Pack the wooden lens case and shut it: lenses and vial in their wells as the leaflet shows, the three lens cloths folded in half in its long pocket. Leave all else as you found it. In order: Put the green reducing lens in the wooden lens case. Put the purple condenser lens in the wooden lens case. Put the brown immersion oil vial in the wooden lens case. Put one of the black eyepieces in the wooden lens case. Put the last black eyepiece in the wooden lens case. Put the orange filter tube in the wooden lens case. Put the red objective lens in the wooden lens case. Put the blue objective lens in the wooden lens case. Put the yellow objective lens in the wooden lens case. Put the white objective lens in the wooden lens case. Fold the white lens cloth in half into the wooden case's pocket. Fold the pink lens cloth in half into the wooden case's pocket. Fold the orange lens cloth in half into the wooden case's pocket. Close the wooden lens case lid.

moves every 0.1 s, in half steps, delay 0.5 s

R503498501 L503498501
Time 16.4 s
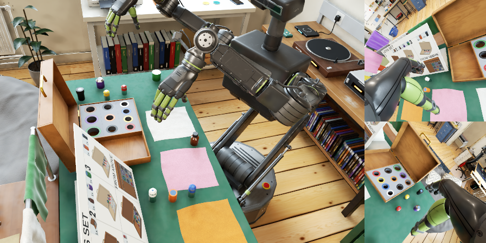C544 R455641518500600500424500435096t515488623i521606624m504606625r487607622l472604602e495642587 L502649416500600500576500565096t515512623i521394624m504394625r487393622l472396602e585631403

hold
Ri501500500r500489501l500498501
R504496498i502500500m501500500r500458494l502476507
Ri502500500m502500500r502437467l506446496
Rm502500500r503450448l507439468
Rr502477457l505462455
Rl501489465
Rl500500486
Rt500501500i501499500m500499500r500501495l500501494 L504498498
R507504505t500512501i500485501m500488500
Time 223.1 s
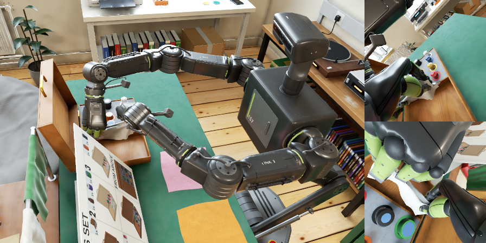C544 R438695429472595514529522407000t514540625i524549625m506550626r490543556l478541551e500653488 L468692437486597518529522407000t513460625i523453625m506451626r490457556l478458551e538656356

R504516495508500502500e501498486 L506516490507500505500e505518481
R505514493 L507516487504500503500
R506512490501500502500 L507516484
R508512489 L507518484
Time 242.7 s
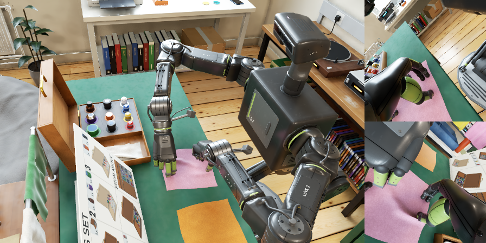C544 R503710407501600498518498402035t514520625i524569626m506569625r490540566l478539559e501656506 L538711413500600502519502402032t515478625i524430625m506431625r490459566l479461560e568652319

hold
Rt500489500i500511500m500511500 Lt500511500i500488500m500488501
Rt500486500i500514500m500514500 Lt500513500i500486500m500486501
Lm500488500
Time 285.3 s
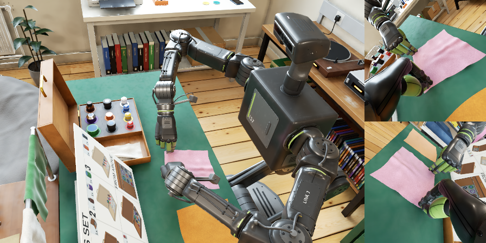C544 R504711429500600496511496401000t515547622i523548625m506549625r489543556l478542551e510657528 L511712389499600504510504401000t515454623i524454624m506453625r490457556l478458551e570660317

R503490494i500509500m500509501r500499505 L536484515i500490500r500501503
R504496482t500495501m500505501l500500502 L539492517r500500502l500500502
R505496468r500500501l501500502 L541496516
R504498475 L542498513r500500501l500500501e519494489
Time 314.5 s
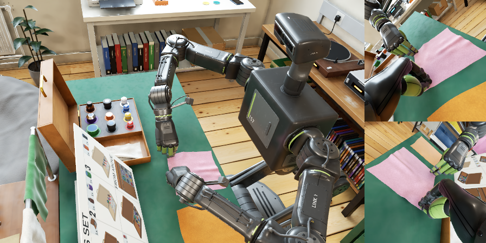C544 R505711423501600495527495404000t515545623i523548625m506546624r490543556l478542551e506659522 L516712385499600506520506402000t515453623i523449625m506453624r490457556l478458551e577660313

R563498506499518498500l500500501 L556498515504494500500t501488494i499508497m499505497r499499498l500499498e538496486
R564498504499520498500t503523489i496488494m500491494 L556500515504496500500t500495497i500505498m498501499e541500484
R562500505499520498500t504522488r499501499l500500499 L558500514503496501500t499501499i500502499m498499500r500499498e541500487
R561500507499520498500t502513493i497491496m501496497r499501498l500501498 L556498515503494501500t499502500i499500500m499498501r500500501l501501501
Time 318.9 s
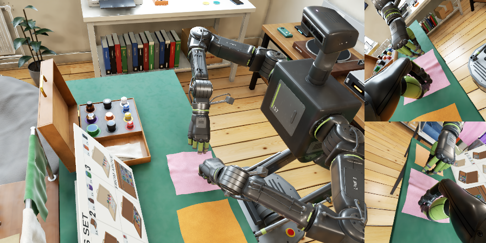C544 R533706425503600494496494400000t515543622i524550625m505550625r490541560l478540555e531652528 L541706391497599510529511405000t515457622i524449625m504451625r490458560l478459554e612659328

R476500486 L477496488e483500507 B486496500
R480500488 L478500489e488500507 B487497500
R481496490e498502483 L480498488 B488497500
R481498490 L482498487 B489497500
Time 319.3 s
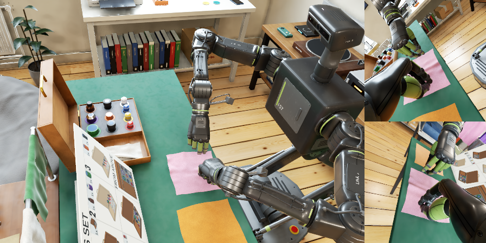C544 R533706425502600494496494400000t515543622i524550625m505550625r490541560l478540555e536653528 L541707391497599510529511405000t515456622i524449625m505450625r490458560l478459554e615659333

R482494487 L484494491 B489497500
R484502493 L486500492 B490498500
R487498493 L486498492 B491498500
R489498492 L487498493 B493498500
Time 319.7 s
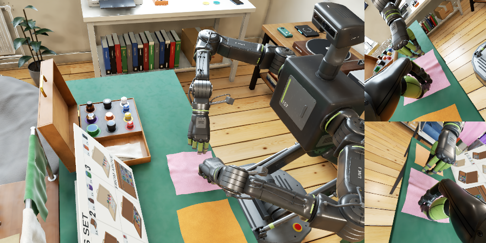C544 R533706425502600494496494400000t515543622i524550625m505550625r490541560l478540555e540655527 L541707391497599510529511405000t515456622i524449625m505450625r490458560l478459554e616659338

R490498494 L491498496 B494498500
R491498496 L492498498 B494499500
R494498497 L494498497 B495499499
R496498497 L496496497 B497499500
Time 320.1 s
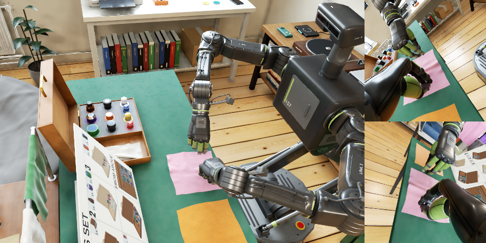C544 R533706425502600494496494400000t515543622i524550625m505550625r490541560l478540555e544655527 L541706391497599510529511405000t515456622i524449625m505450625r490458560l478459554e618659341

Li499502499 B498499500
Rt500501500 L498498501
R501498502
hold
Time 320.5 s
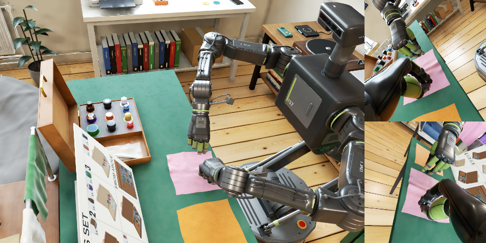C544 R533706425502600494496494400000t515543622i524550625m505550625r490541560l478540555e546656527 L541707391497599510529511405000t515456622i524449625m505450625r490458560l478459554e618660343

hold
R501506502 L501508502
R501514502 L501516502
R501518502 L501520502
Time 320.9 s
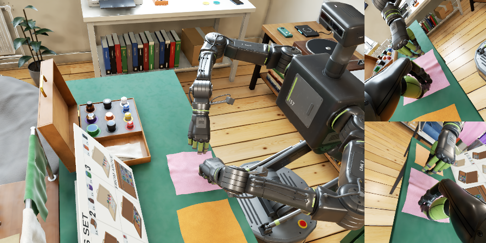C544 R533706425502600494496494400000t515543623i524550625m505550625r490541560l478540555e546656527 L541706391497599510529511405000t515457622i524449625m505450625r490458560l478459554e618660344

R501516502 L501516502
R504512503 L501514502
R504510503 L501510502
R501508502 L502506504i499502500m499499500
Ri499496499m500497499 L502504504
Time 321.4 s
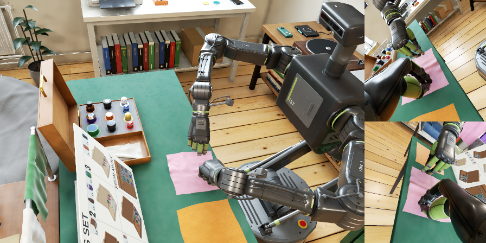C544 R533709425502600494496494400000t515543623i524550625m505550625r490541560l478540555e546657526 L541710391497599510529511405000t515457622i524449625m505450625r490458560l478459554e618661344

R501504502t501512496i497490497m500492497 Lt501495498i498505498m500504499l501501501
Rt503523490i495485494m499487493r500500499l501500499 Lt502483493i497510496m500510496l501500500
Rt504528486i494484492m499485491r500501498l501501498 Lt504472486i496515492m499514492r500500499l500500499
Rt504527486r500501497 L502502499m500513492r500499497l500499498
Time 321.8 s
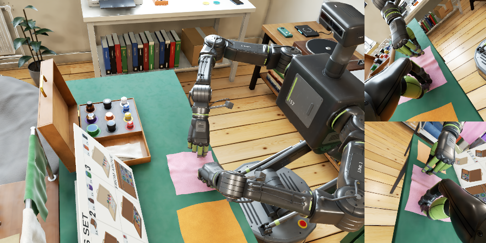C544 R533711425502600493496493400000t515543623i524550625m505549625r490541560l478540555e546659526 L541712391497599510529511405000t515456622i524449626m505451625r490458560l478459554e618662344

Rl500501498 Ll500499498
Ri493487494r500501498l500501498 Li499517492m498512492r500499497l500499498
Rr500501498 Lt504474487i499518492m498513492l500499498
hold
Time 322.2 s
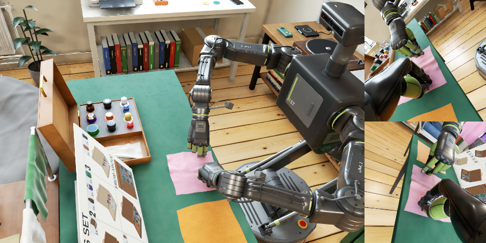C544 R533711425501600493496493400000t516546622i525548625m507547625r490542559l479540554e546659526 L541712391497599510529511405000t514453621i523450625m504454624r490458560l479460554e618663344

R506504506 L506502503i496517492
R509504509 L512502505i494514493
R515504510 L519502505
R520504512 L524502507
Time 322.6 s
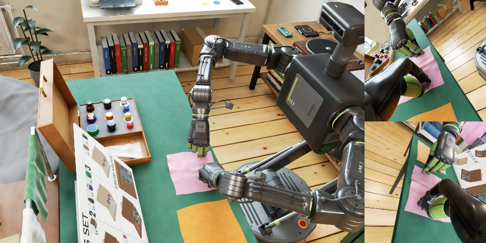C544 R533711425502600493496493400000t516547622i526546624m506547624r490543557l478542551e546659526 L541712391497599510529511405000t516452622i523448626m506454624r490457557l478458552e618663344

R521502513 L526502511i499519492
R523502512 L527504512
R523502512 L531504510i500521491
R525502512 L530504509
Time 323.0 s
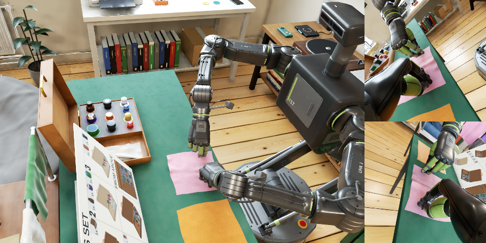C544 R535711426501600493496493400000t516547622i526546624m506547624r490543556l478542551e546659527 L543712391497599510529511405000t515451622i520447626m505455623r490457556l478458551e620662343

R525502512 L532504508e519494489
R523502512 L530504509
R520502512 L527504508
R516502509 L523504508
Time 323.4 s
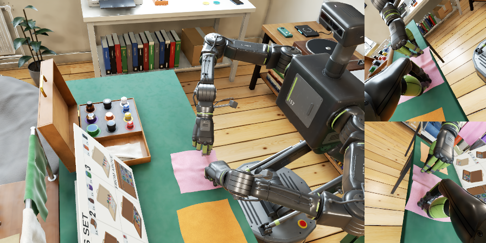C544 R538711428501600493496493400000t516547622i526546624m506547624r490543556l478542551e546658530 L548712393496599510529511405000t516451622i523448626m505455623r490457556l478458551e624663341

R513502507 L519504505
R510502506 L514504504
R507502505
hold
